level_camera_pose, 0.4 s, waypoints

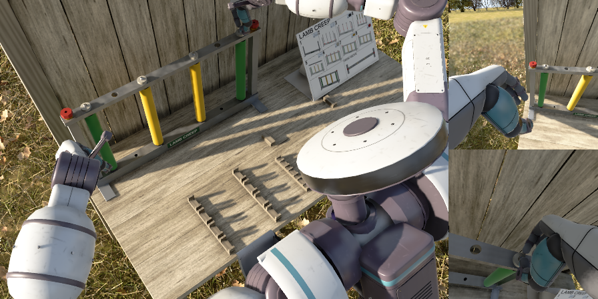R 28 927 1237, 0 100 0, -34 0 94, 1, tips 24 43 133, 27 74 135, 9 54 93. L -369 891 642, 23 88 41, 86 0 -50, 42, tips 21 -27 153, 34 -89 155, 9 -89 154. Base. Camera 1326, -3 80 60, 100 4 0
R507732559500600500466500594001t500500500i500500500m500500500 L408723410523588541586500450042t500500500i500500500m500500500 B500500500

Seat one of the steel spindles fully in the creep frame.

R507734560500600500466500594001 Lt500501500i500499500
